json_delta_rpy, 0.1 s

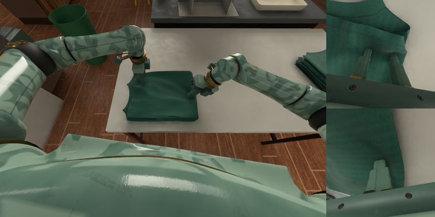R 447 -84 19, -6 46 -89, 12 -88 -46, 0. L 515 165 27, 1 -1 -100, 99 13 1, 35. Base. Head 8 66. Camera 151 8 486, 40 6 -91, 14 -99 0

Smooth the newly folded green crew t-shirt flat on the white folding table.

{"left": {"position": {"x": -1.3, "y": 12.6, "z": -0.5}}}
